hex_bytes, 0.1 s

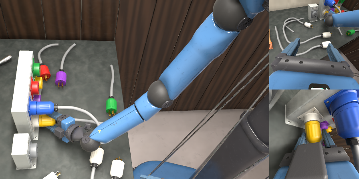R -186 1042 611, -78 30 54, -6 -91 42, 56. L 156 919 296, -78 50 37, 46 7 88, 94. Base. Camera 1909, 12 78 61, 99 -16 0

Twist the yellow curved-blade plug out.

7FF80480085480B84C670800800800800800800000800800800
